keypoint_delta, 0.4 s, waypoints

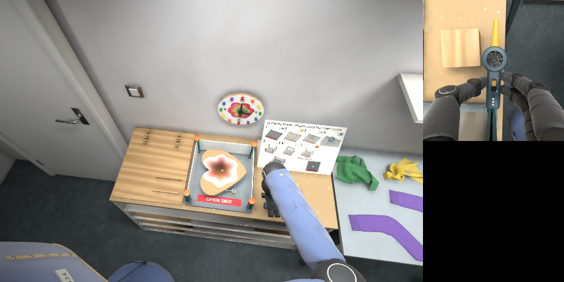R 304 1189 362, 26 97 -3, -16 2 -99, 23, tips 0 -23 176, 15 22 178, -15 23 177. Base. Camera 1312, 0 85 53, 100 0 0

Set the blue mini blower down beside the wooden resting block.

R499550500498500485503499515t500532484i500476490m500478491
